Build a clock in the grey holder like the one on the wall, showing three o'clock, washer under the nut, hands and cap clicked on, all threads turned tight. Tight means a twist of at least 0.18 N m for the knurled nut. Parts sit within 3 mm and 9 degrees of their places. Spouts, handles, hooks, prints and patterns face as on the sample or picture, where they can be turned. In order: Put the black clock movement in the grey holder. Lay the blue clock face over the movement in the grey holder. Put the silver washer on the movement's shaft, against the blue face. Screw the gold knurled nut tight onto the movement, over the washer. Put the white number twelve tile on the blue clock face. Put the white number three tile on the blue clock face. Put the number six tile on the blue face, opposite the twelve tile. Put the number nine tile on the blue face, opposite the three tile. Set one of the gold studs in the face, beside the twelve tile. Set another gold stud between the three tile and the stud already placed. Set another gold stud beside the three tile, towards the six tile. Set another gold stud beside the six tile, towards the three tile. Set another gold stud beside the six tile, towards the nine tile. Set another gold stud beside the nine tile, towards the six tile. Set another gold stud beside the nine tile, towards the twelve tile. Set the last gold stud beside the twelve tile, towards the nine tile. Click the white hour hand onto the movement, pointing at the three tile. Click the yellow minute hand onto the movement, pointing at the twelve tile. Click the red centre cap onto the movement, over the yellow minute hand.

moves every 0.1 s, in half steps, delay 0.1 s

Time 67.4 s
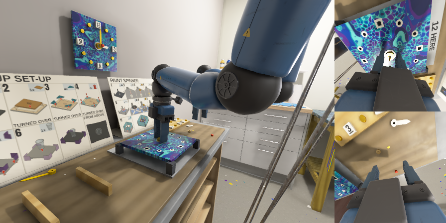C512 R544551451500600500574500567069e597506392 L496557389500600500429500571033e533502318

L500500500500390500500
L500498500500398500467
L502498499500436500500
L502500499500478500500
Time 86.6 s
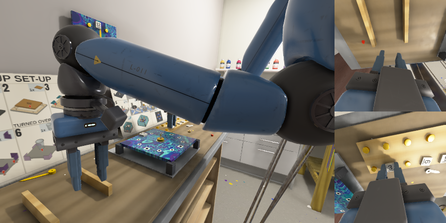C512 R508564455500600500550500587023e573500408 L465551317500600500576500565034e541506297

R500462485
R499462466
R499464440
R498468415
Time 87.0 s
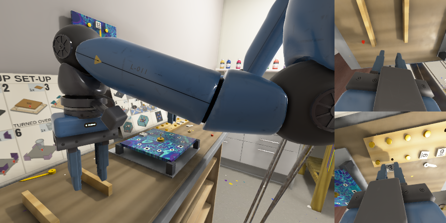C512 R508556450500600501550500586023e575501404 L465551317500600500576500565034e541506297

R496474400498502501500
R497480391
R498486389
R500494392
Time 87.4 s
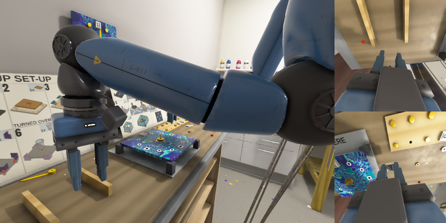C512 R507551427500600500551500586023e581504395 L465551317500600500576500565034e541506297

R499504408
R499510427
R496516454
R498520479
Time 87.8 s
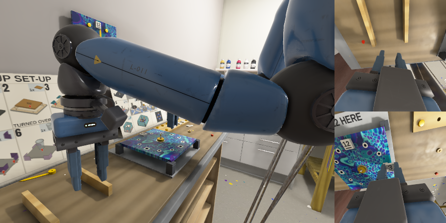C512 R507552409500600500551500586023e584505392 L465551317500600500576500565034e541506297

R500516494
R501510497
hold
hold
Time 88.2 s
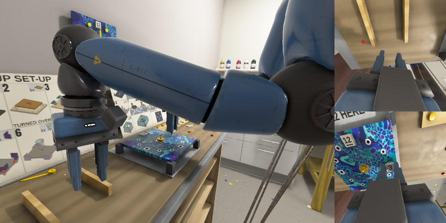C512 R507555407500600500551500586023e585505391 L465551317500600500576500565034e541506297

hold
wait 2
R498502501
hold
R500506500
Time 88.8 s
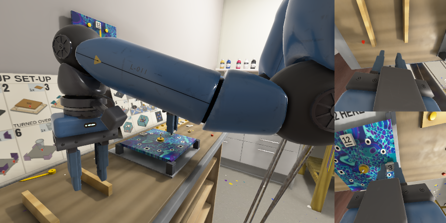C512 R507555407500600500551500586023e585505391 L465551317500600500576500565034e541506297

R500508500
R500506500
hold
hold
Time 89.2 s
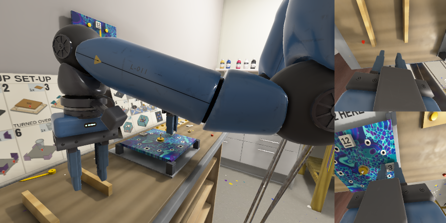C512 R506556407500600500551500586023e585505391 L465551317500600500576500565034e541506297

R502508499
R502514499
R502518499
R502518499
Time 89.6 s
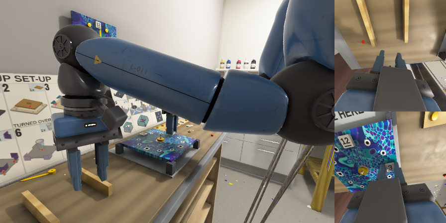C512 R506557407500600500551500586023e585505391 L465551317500600500576500565034e541506297

hold
R502512499
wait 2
R502506499
R502502499499500498510
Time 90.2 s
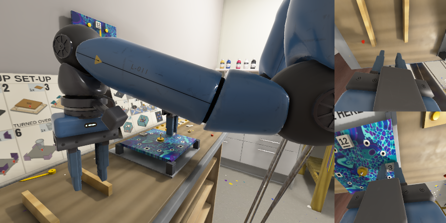C512 R506558407500600500551500586023e585505391 L465551317500600500576500565034e541506297

hold
R502500499500500500500
hold
hold
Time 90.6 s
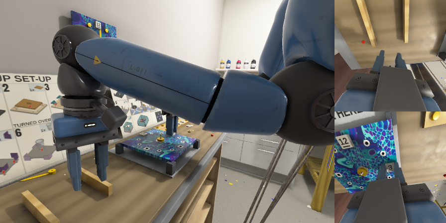C512 R507558407500600500551500586030e585505391 L465551317500600500576500565034e541506297

R500500500
R501498502
R500486506
R502474514
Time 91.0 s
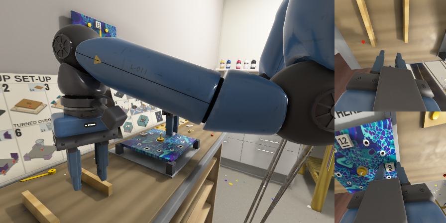C512 R507557408500600500551500586033e585505391 L465551317500600500576500565034e541506297

R508476540500504500500
R514482568500506500500
R517488590500508500500
R519494607500510500504
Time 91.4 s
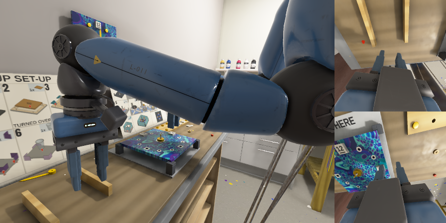C512 R509552421500600500554500584033e584504394 L465551317500600500576500565034e541506297

R522500614500510500500
R523504616502510499500
R521508617502510499500
R521512617502510499500
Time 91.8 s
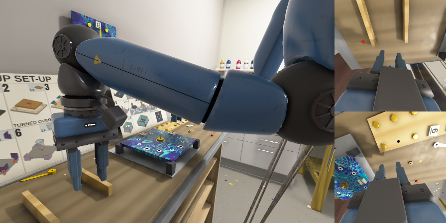C512 R514553446500600499561501579037e580503402 L465551317500600500576500565034e541506297

R522514614502510499500
R520518608502510499500
R517522595502510499500
R515524574502508499500
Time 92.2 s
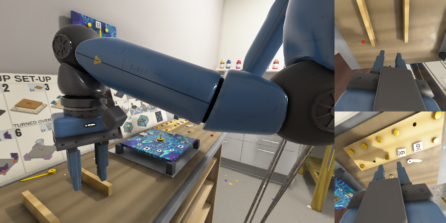C512 R519557470500600499567500574037e575499413 L465551317500600500576500565034e541506297

R509524544
R503522518
R500514504
hold
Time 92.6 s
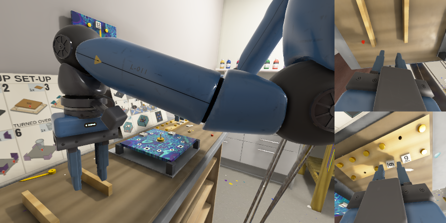C512 R520562476500600500568500573037e574497417 L465551317500600500576500565034e541506297

hold
hold
R502510499
R502518499500498500500
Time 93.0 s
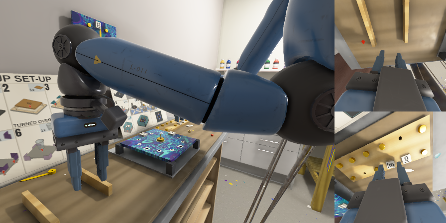C512 R520563476500600500568500574037e574497417 L465551317500600500576500565034e541506297

R500520500
R500516500
R500508500
hold
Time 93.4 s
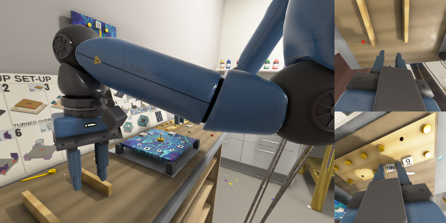C512 R520566476500600500567500574037e573497417 L465551317500600500576500565034e541506297

hold
R500500500500498500463
hold
hold
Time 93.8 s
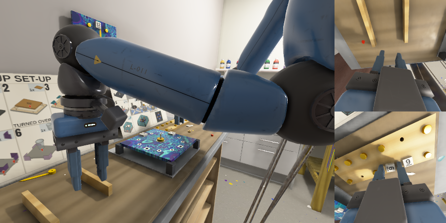C512 R520566476500600500566500575031e573497417 L465551317500600500576500565034e541506297

hold
hold
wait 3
R502492499
R502484499
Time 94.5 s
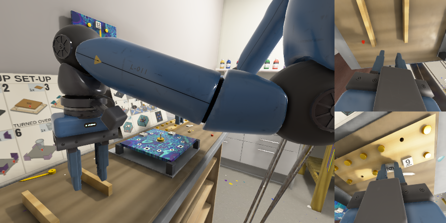C512 R520566476500600500566500575023e573497417 L465551317500600500576500565034e541506297

R502476499
R500470496
R499466481500494500500
R498468462500486500500
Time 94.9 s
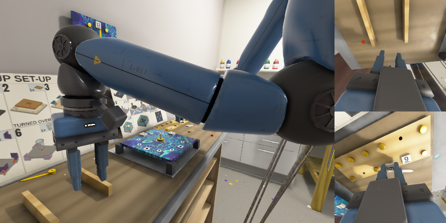C512 R520560475500600500566500575023e574498415 L465551317500600500576500565034e541506297

R496474437500470500500
R494478416500456500500
R494482399498448501500
R494484390498444501500
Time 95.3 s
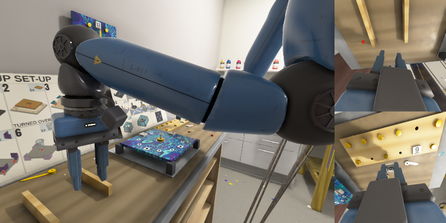C512 R519555460500600501544499590023e580502405 L465551317500600500576500565034e541506297

R494486390500442500500
R494488390500442500500
R494490388497442499500
R492492389497442499500
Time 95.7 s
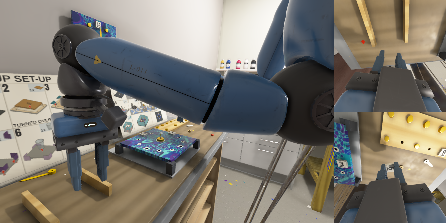C512 R518552435500600501502499600023e587505395 L465551317500600500576500565034e541506297

R492494389498442501500
R494496388498442501500
R493496386500442500500
R491498387500444500500
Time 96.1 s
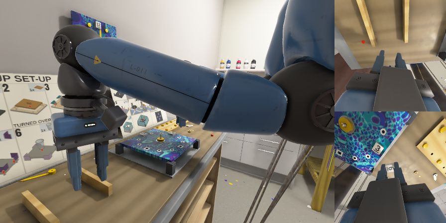C512 R516550411500600501458499591023e593506390 L465551317500600500576500565034e541506297

R493502391497444499500
R492506395497444499500
R494508410498450501500
R495512429498458501500
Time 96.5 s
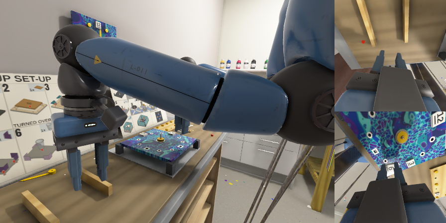C512 R515551387500600501424500565023e593506388 L465551317500600500576500565034e541506297

R496516454498472501500
R497518476498488501500
R499514492
R497508499500500500500
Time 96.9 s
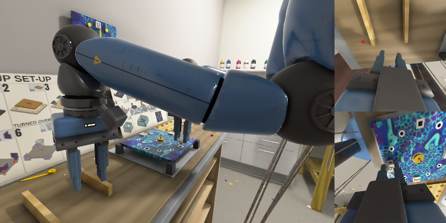C512 R514554379500600500414500551023e593506388 L465551317500600500576500565034e541506297

R500504500
hold
hold
hold
hold
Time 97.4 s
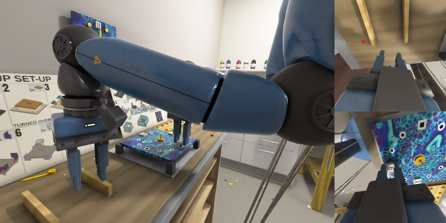C512 R514555379500600500414500551023e593506388 L465551317500600500576500565034e541506297

R500500500
R500502500
R500506500
R500508500
R500506500
hold
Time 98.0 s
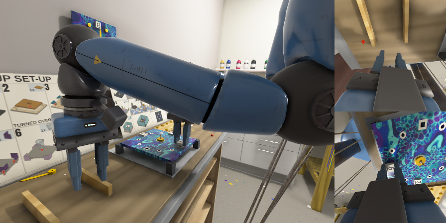C512 R514556379500600500414500551023e593506388 L465551317500600500576500565034e541506297

hold
R497504499
R497502499
R496502500
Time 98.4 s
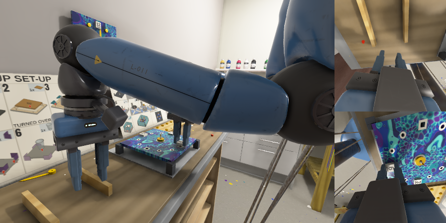C512 R514556378500600500414500551023e592506388 L465551317500600500576500565034e541506297

R496502500
R498504501
R502506499
hold
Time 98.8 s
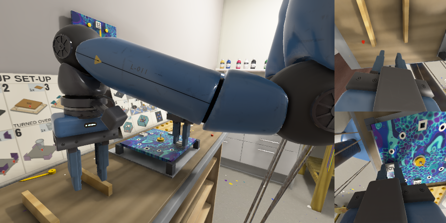C512 R513556378500600500414500551023e592506388 L465551317500600500576500565034e541506297

hold
hold
R500512500
R502520499
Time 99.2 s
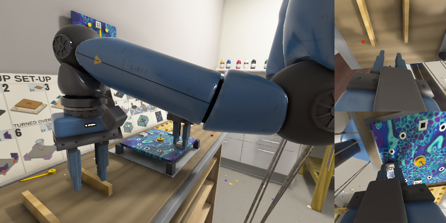C512 R513557378500600500414500551023e593506388 L465551317500600500576500565034e541506297

R502518499
hold
hold
R500506500
R502502499499498498510
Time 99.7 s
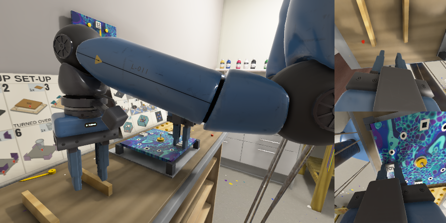C512 R513558378500600500414500551023e593506388 L465551317500600500576500565034e541506297

R502500499
R502500499500500500500
hold
hold
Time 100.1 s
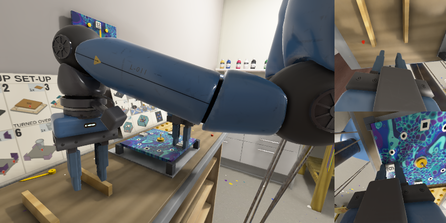C512 R514558378500600500414500551033e593506388 L465551317500600500576500565034e541506297

hold
R499498503
R500486506
R502476514500504500500
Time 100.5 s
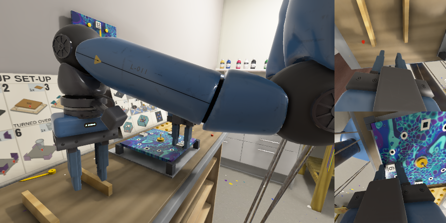C512 R514557379500600500414500551033e593506388 L465551317500600500576500565034e541506297

R505476539500514500500
R508482568500524500500
R512490592500536500500
R511494608500546500500
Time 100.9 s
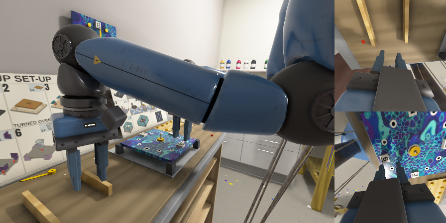C512 R515553390500600500422500562033e594506389 L465551317500600500576500565034e541506297

R512496614500548500500
R512496616502550499504
R512500616502550499500
R513502618502550499500
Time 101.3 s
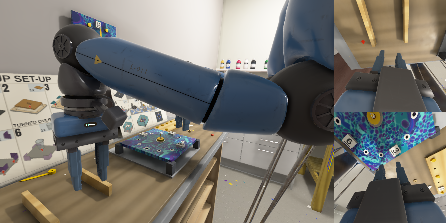C512 R518552415500600499450501587033e592506391 L465551317500600500576500565034e541506297

R513504618502550499500
R513504618502550499500
R513506618502548499500
R511508618502548499500
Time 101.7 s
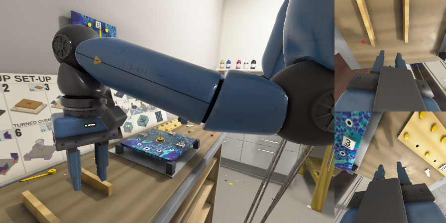C512 R521553440500600499485501599037e586504398 L465551317500600500576500565034e541506297

R511508618502550499500
R512510616502550499500
R512512614503550501500
R510514610503548501500
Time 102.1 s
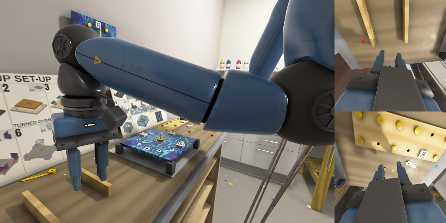C512 R524555466500600499523501597037e579501411 L465551317500600500576500565034e541506297

R511516597502542499500
R507518577502532499500
R504522546502520499500
R502520521
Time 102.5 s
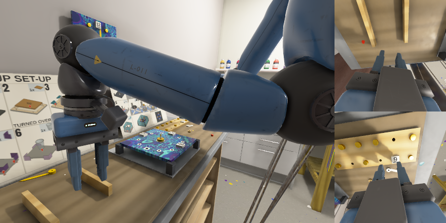C512 R526559485500600500549500587037e574496422 L465551317500600500576500565034e541506297

R500512506
R498502501501500502500
R500500500
hold
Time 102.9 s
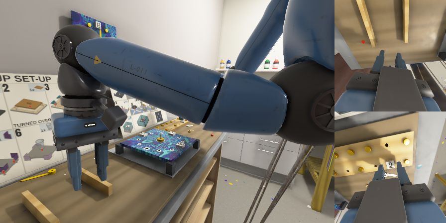C512 R526562486500600500551500586037e574495423 L465551317500600500576500565034e541506297

hold
hold
R500508500
R502518499
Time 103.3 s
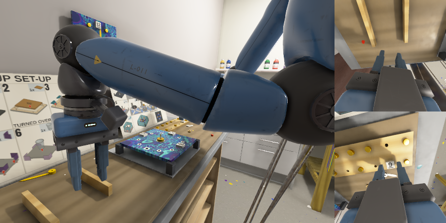C512 R526562487500600500551500586037e574495423 L465551317500600500576500565034e541506297

R502518499
R500516500
hold
R500502500
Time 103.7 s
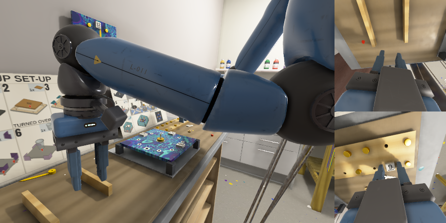C512 R527566486500600500551500586037e574495423 L465551317500600500576500565034e541506297

hold
R502500499500500500463
hold
hold
hold
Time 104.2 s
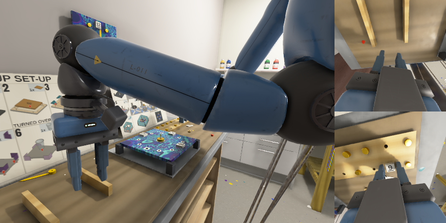C512 R527566486500600500551500586024e574495423 L465551317500600500576500565034e541506297

hold
hold
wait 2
R500492500
R500484500
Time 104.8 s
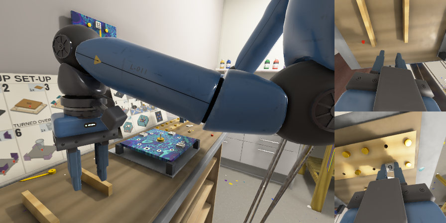C512 R527566486500600500551500586023e574495423 L465551317500600500576500565034e541506297

R500476500
R499468498
R494464485
R489462468
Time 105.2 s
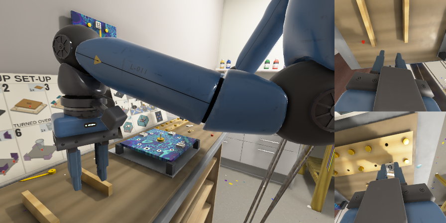C512 R526559485500600500551500586023e574496421 L465551317500600500576500565034e541506297

R481466443
R472470421
R467474403
R464478396
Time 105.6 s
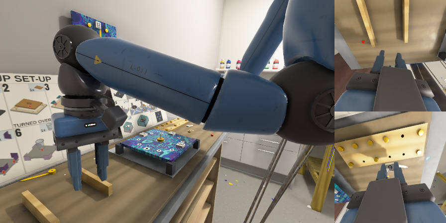C512 R520552469500600501551500586023e576500412 L465551317500600500576500565034e541506297

R464482394
R464486394
R462488395
R462490395
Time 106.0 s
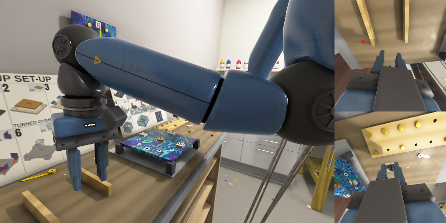C512 R512549446500600501551499586023e578502402 L465551317500600500576500565034e541506297

R463492392
R463494392
R461494393
R461496393
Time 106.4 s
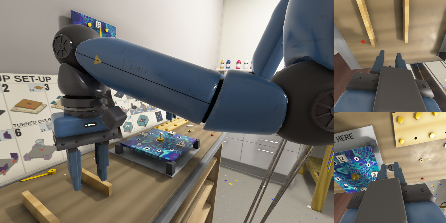C512 R504547422500600501551499586023e578503396 L465551317500600500576500565034e541506297

R461498393
R461500393
R462502395
R462504395
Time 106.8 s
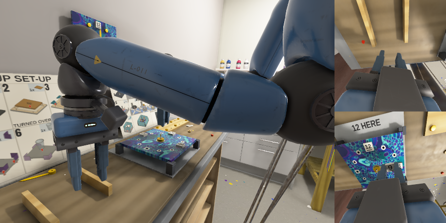C512 R495547399500600501551499586023e574502391 L465551317500600500576500565034e541506297

R462508395
R464512400
R470518415
R476522434
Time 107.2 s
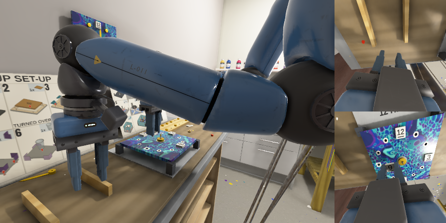C512 R488550377500600501551499586023e567500385 L465551317500600500576500565034e541506297

R485524458
R494522481
R498516494
R498508501
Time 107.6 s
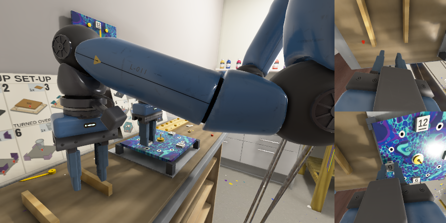C512 R485555371500600500551500586023e565499383 L465551317500600500576500565034e541506297

hold
R500500500
hold
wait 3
R500502500
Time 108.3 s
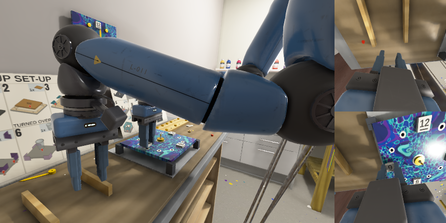C512 R485555371500600500551500586023e565499383 L465551317500600500576500565034e541506297

R500506500
R500508500500502500500
hold
hold
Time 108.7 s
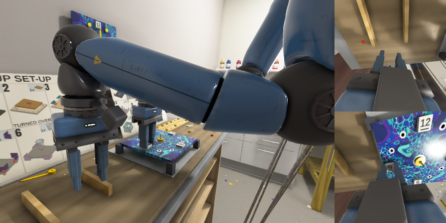C512 R485556371500600500552500586023e564499383 L465551317500600500576500565034e541506297

R500508500
R500514500
R500518500
R502520499
